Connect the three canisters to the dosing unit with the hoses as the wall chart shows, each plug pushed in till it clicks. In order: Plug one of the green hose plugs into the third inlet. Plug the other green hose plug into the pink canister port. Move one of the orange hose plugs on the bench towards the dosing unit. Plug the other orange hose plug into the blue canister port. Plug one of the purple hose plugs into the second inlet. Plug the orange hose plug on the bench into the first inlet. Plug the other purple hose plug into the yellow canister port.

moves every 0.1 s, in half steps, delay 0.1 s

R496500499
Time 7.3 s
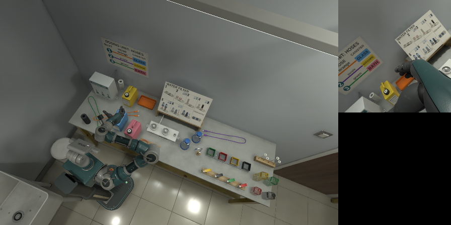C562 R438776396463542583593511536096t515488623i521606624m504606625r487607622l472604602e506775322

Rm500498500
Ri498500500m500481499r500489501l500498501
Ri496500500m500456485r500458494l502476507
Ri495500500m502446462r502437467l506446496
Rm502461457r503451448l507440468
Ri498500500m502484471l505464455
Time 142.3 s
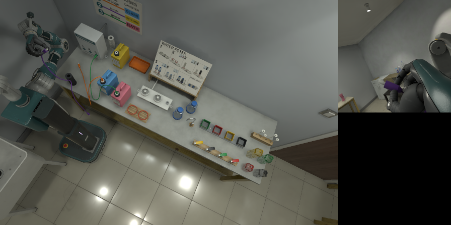C569 R368745414584526452468454418001t518536605i518560607m507545563r490543556l478542551e336823480

R556588561484496532500e436594462
R552584563486494538500e438570463
R545580564488490542500e441546470
R539578563492488544500e443526475
R532580561495484545500e442512481
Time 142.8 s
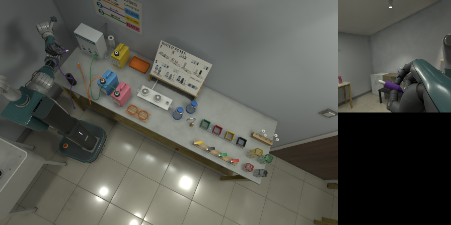C569 R380767431575546452490437423001t518536605i518560607m507545563r490543556l478542551e321840471

R528580561500480546500e442502484
R521580562504478543500e444496485
R516580562507474541500e445492483
R511584559512472536500e444494481
R506586558514468533500e448496478
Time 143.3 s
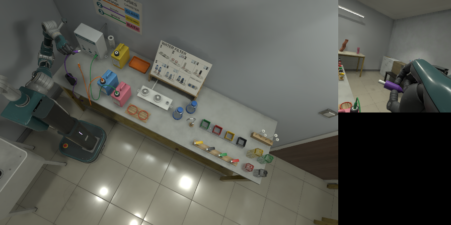C569 R384790448561572468528443423001t518536605i518560607m507545563r490543556l478542551e307840467

R502590558516466529500e447504473
R500590557516464525500e448510466
R496592557516464520500e450518458
R493594558516464516500e455526450
R490598559516464513500e460534444
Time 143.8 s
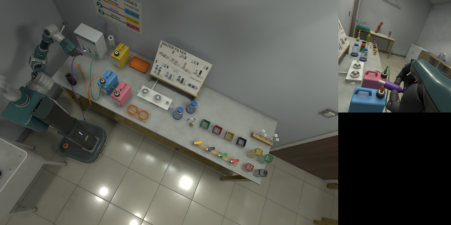C569 R383814465551586497561461431001t518536605i518560607m507545563r490543556l478542551e294844457

R488600559515466510500e465540439
R483602559514468508500e472544434
R480604560513470505500e481546432
R479606559510472503500e489548430
R476608560508474502500
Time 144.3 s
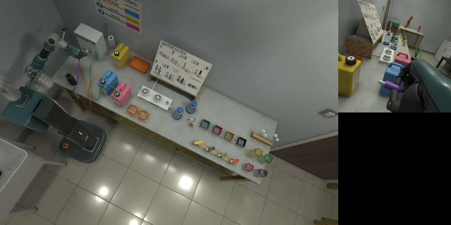C569 R379839480544588518579472445001t518536605i518560607m507545563r490543556l478542551e288853443

R474608559509478500500
R474608559509482500500
R472608558506486501500
R472606555
R477594545502496501500
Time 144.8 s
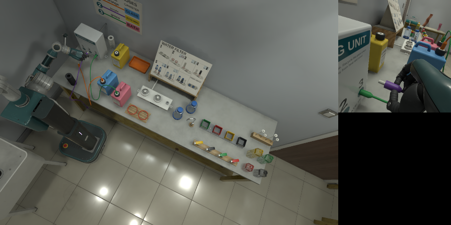C569 R372870498540587530587474458001t518536605i518560607m507545563r490543556l478542551e288864427

R483576534
R490552522
R493534512500500500500
R498516503
R500506500
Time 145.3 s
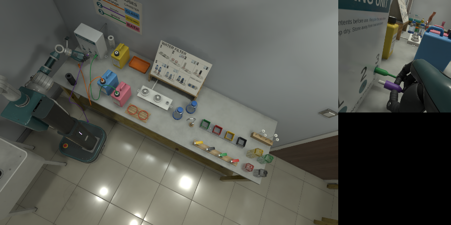C569 R369883504540586530587474458001t518536605i518560607m507545563r490543556l478542551e290866426

hold
hold
hold
hold
R501496498
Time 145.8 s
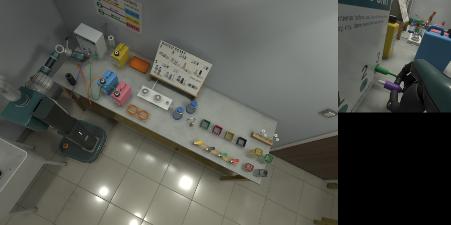C569 R369883504540587530587475458001t518536605i518560607m507545563r490543556l478542551e291866426

R500496500
hold
hold
hold
hold
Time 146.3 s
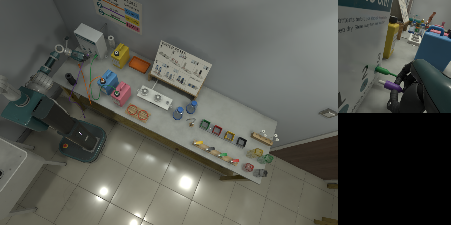C569 R369883504540587530587475458001t518536605i518560607m507545563r490543556l478542551e290866426

hold
hold
hold
hold
hold
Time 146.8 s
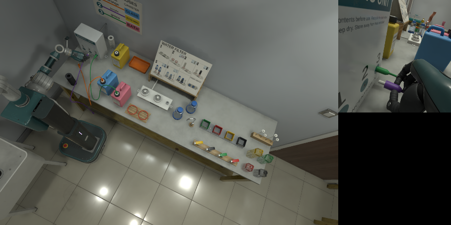C569 R369883504540587530587475458001t518536605i518560607m507545563r490543556l478542551e290866426

hold
hold
hold
hold
hold
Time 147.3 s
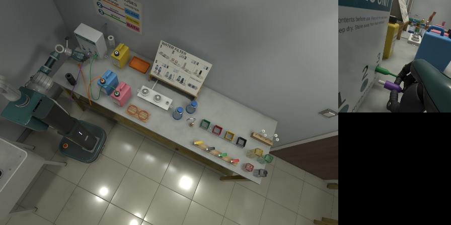C569 R369883504540587530587475458001t518536605i518560607m507545563r490543556l478542551e290866426

hold
hold
hold
hold
hold
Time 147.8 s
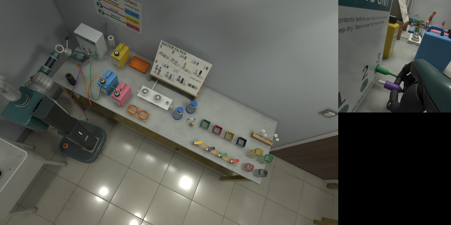C569 R369883504540587530587475458001t518536605i518560607m507545563r490543556l478542551e290866426

R499506502
R498514508497500501500
R499518513
R502518517495500502500
R503512515
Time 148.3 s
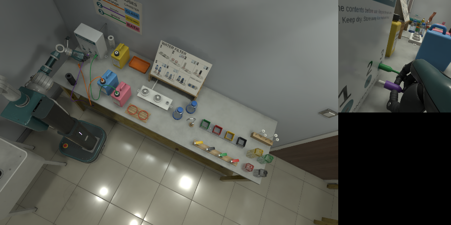C569 R368887507539587528587474459001t518536605i518560607m507545563r490543556l478542551e292866428

R504506514
hold
R502500501
hold
hold
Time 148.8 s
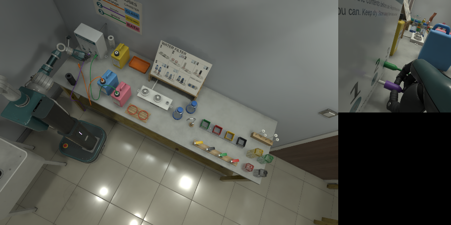C569 R369888509539588528587474459001t518536605i518560607m507545563r490543556l478542551e293866430

hold
hold
hold
hold
hold
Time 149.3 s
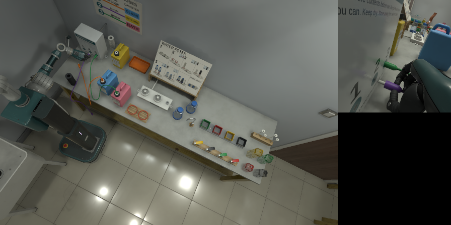C569 R369888509539588528587474459001t518536605i518560607m507545563r490543556l478542551e293866430

hold
hold
hold
hold
hold
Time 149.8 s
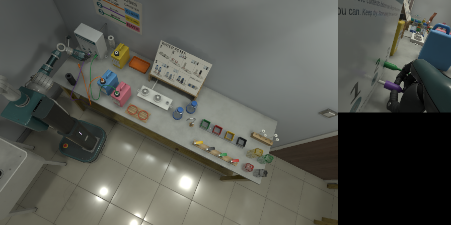C569 R369888509539588528587474459001t518536605i518560607m507545563r490543556l478542551e293866430

hold
hold
hold
hold
R503498499
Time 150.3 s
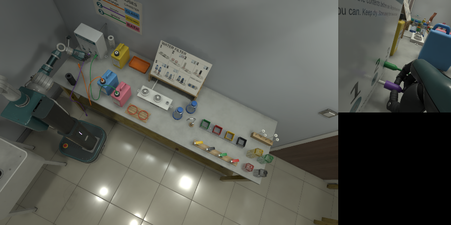C569 R369888509539588528587474459001t518536605i518560607m507545563r490543556l478542551e293866430

R506496506500502500500e511502513
R507496508
R507498508
R504498505499500502500
R504498505
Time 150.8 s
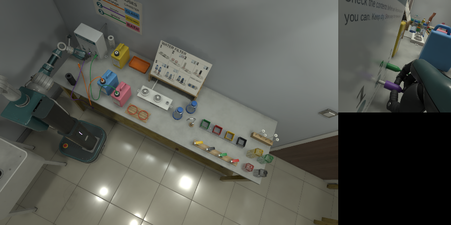C569 R370887511539588527587474458001t518536605i518560607m507545563r490543556l478542551e294866433

R504498505
R505498507
R507500508
R501500498
hold
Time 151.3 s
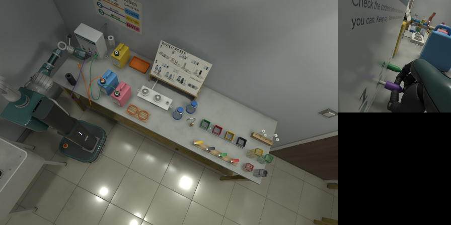C569 R370887512539588527587474458001t517536605i518560607m507545563r490543556l478542551e295865433

hold
hold
hold
hold
hold
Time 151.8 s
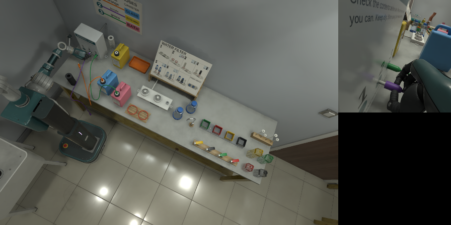C569 R370887512539588527587474458001t518536605i518560607m507545563r490543556l478542551e294866433

R499498497
R497498494
R496498491
R497498489
hold
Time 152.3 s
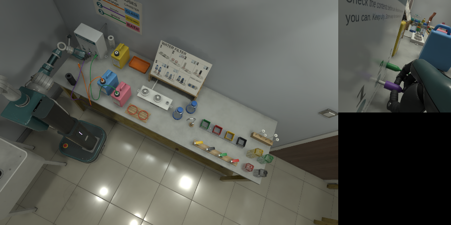C569 R369887511539588527587474458001t518536605i518560607m507545563r490543556l478542551e294866432

hold
hold
hold
hold
R502500497
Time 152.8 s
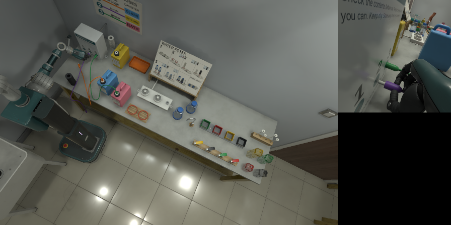C569 R369887510539588527587474458001t518536605i518560607m507545563r490543556l478542551e293866432

hold
hold
R502498497
hold
hold
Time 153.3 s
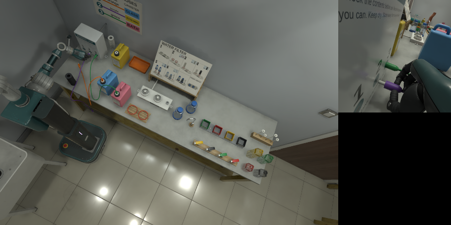C569 R369887510539588527587474458001t518536605i518560607m507545563r490543556l478542551e293866432

hold
hold
hold
hold
hold
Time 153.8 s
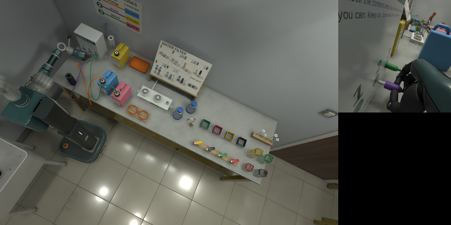C569 R369887510539588527587474458001t518536605i518560607m507545563r490543556l478542551e293866432

hold
hold
hold
hold
hold
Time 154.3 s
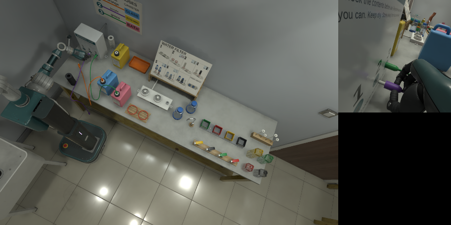C569 R369887510539588527587474458001t518536605i518560607m507545563r490543556l478542551e293866432

hold
hold
hold
hold
hold
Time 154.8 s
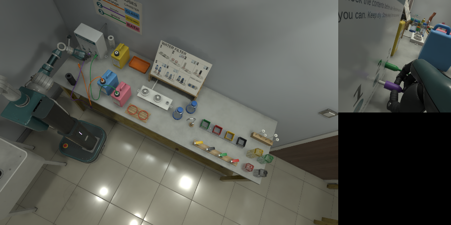C569 R369887510539588527587474458001t518536605i518560607m507545563r490543556l478542551e293866432

hold
R501498498
R500496500503502499500
R501496503
R503498504503502499500
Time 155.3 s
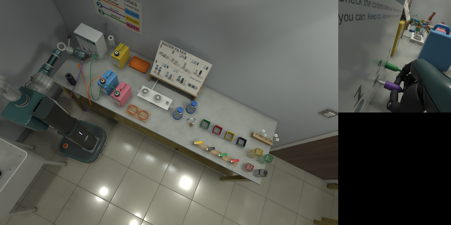C569 R369887511539588527587474457001t518536605i518560607m507545563r490543556l478542551e294866432

R504498505
R504498505
R505498507
R505498507
R504498505
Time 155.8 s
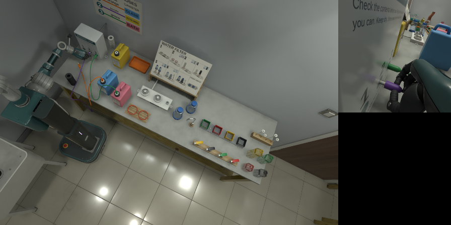C569 R370887512540588528586474457001t518536605i518560607m507545563r490543556l478542551e295865434

hold
Rt504522486r500500499
hold
hold
hold
